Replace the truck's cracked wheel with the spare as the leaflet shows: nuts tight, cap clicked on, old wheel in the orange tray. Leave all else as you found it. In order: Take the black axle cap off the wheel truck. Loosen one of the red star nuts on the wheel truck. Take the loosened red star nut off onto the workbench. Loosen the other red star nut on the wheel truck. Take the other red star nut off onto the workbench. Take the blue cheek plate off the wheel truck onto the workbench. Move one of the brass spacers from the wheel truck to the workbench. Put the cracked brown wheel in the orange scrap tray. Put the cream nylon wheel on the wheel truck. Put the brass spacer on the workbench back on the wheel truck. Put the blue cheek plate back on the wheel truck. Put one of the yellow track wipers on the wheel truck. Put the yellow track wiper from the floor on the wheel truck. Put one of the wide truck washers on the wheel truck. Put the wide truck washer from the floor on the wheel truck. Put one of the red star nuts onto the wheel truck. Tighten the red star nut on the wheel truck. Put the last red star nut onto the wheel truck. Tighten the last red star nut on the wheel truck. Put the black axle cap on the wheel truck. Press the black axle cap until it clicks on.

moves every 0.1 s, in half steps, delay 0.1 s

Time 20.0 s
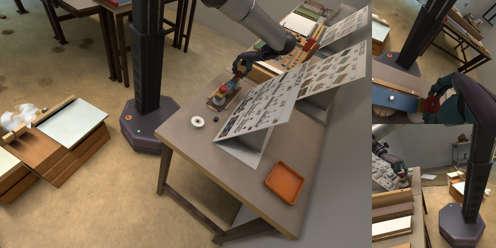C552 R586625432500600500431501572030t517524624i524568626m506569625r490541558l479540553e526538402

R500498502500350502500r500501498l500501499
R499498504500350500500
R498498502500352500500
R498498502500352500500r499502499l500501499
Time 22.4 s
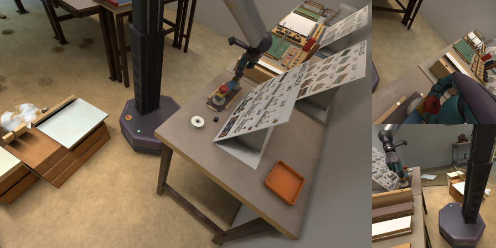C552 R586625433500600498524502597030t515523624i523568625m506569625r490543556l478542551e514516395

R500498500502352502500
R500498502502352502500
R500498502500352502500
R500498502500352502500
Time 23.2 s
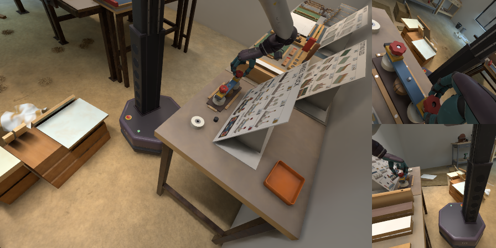C552 R586625432501600500400501507030t516523624i523568625m506569625r490543556l478542551e548518413

hold
hold
hold
hold
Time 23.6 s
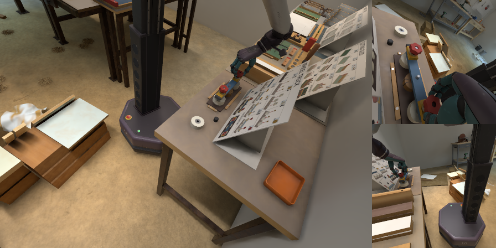C552 R587625432500600500401500483030t516523624i523568626m506569625r490543556l478542551e551515416

R495496505t500515496i499492498m500493498
R495496505500510500500t500499500i500499500m500499500
R495496503500548500500t500498500i500502500m500502500e484520484
R495498503500594500500t500496500i500504500m500504500
R496498501500630500500t499491500i499511500m500510500r500499502l500499501
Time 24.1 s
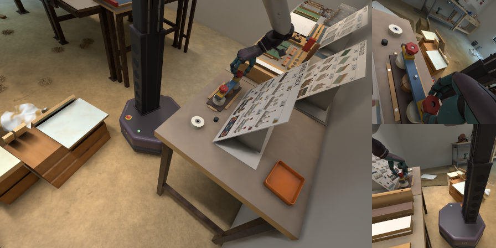C552 R586624433500600500400500497035t516521624i524570626m506571626r490543556l478542551e551516416

R496498499500642500500t499491500i499511500m500508500r501496504l501498505e427528443
R498498500502646500500t499495500i500506500r500499505l500499503
R498498500502646500500t499500500r500499503l501498505
R498498502502646500500t500502500r500501505l500500503
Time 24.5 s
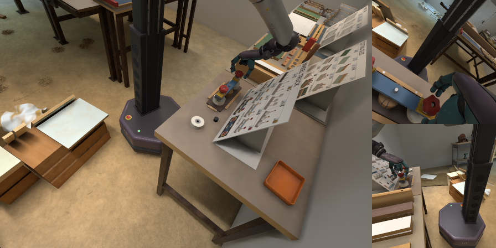C552 R586624432500600499429501571052t515513624i523580626m506579626r490541560l478541554e540520407

R498498502502646500500m501500500l500500502
R496498501502648498500l500500502e375486445
R496498499502648498500r500500502
R496496501502648498500
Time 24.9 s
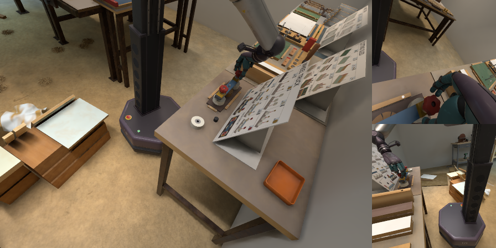C552 R586625433500600499507501600050t515514624i524580626m507579626r490541564l478540558e522519398

R498496502502648498500r500499501
R497498504500646498500r500499501l501500501
R497498504500646498500
R498496502500646498500l501499501e588406545
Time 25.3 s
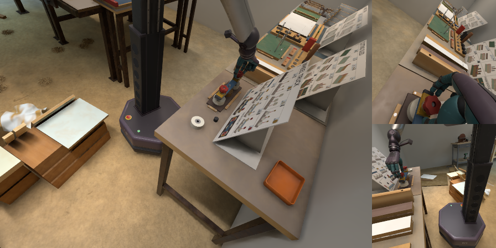C552 R587625433499600500580501560050t515514624i524580626m507579626r490540566l479540559e510509395

R498496500500648498500
R497498495498648500500
R493500495498648502500e605496554
R491500495498646502500
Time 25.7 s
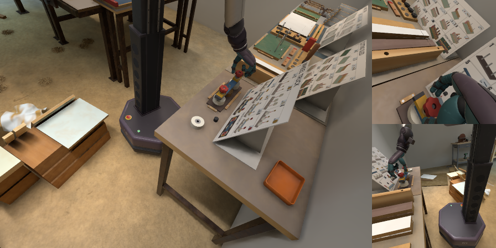C552 R588624433501600501598500479050t515514624i524580626m507579626r490540566l479539560e526496403

R488502496498646502500
R490500501497646504500e573552537
R492500503497646504500e562562531
R491500505499646504500e549568525
